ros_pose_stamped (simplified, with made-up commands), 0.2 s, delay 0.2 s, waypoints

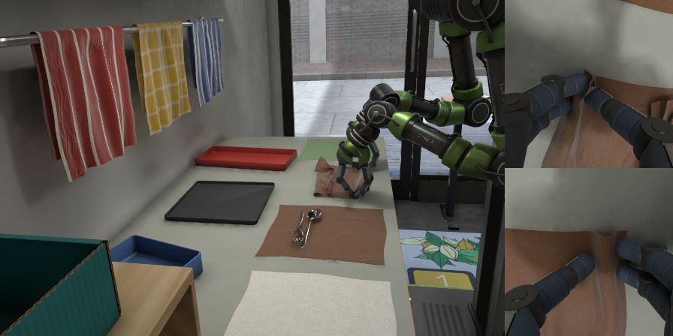R 333 -98 17, 0 0 -100, -100 0 0, 17, tips 0 -4 146, 12 31 147, -12 30 147. L 350 135 17, -1 0 -100, 100 0 -1, 4, tips 0 5 146, 12 -10 147, -12 -22 148. Base. Camera 329 1328 515, 24 -91 -33, -97 -23 -6
right_pose: {position: {x: 0.3332, y: -0.0977, z: 0.0174}, orientation: {x: -0.708, y: 0.706, z: 0.000, w: 0.003}}
right_gripper: {position: 0.0173}
right_thumb: {thumb_x: 0.0000, thumb_y: -0.0039, thumb_z: 0.1456}
right_index: {index_x: 0.0115, index_y: 0.0306, index_z: 0.1466}
right_middle: {middle_x: -0.0115, middle_y: 0.0303, middle_z: 0.1469}
left_pose: {position: {x: 0.3500, y: 0.1355, z: 0.0175}, orientation: {x: -0.707, y: -0.707, z: 0.002, w: 0.002}}
left_gripper: {position: 0.0037}
left_thumb: {thumb_x: 0.0000, thumb_y: 0.0048, thumb_z: 0.1455}
left_index: {index_x: 0.0115, index_y: -0.0097, index_z: 0.1466}
left_middle: {middle_x: -0.0115, middle_y: -0.0222, middle_z: 0.1475}
base: {forward: 0.0000, left: 0.0000, turn_left: 0.000}

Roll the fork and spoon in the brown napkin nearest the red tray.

right_pose: {position: {x: 0.3336, y: -0.0979, z: 0.0148}, orientation: {x: -0.706, y: 0.708, z: -0.008, w: 0.005}}
right_gripper: {position: 0.0000}
right_thumb: {thumb_x: 0.0000, thumb_y: 0.0084, thumb_z: 0.1385}
right_index: {index_x: 0.0115, index_y: 0.0179, index_z: 0.1434}
right_middle: {middle_x: -0.0115, middle_y: 0.0164, middle_z: 0.1437}
left_pose: {position: {x: 0.3515, y: 0.1356, z: 0.0151}, orientation: {x: -0.707, y: -0.707, z: -0.001, w: 0.001}}
left_gripper: {position: 0.0004}
left_thumb: {thumb_x: 0.0000, thumb_y: 0.0012, thumb_z: 0.1455}
left_index: {index_x: 0.0115, index_y: -0.0086, index_z: 0.1472}
left_middle: {middle_x: -0.0115, middle_y: -0.0120, middle_z: 0.1467}
base: {forward: -0.0007, left: -0.0004, turn_left: -0.001}
